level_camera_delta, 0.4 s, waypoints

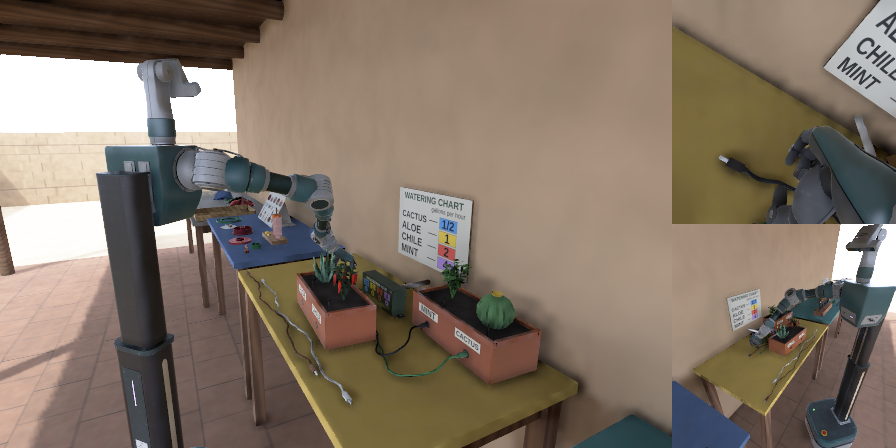R 28 573 1501, -3 100 8, 96 1 29, 17, tips 17 24 106, 17 69 108, 6 43 74, -10 41 66, -22 40 59. Base. Camera 626, 0 23 97, 100 1 0

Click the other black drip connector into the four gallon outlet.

R485538550500495500499t500500500i499500500m500500499r500500500l500500499
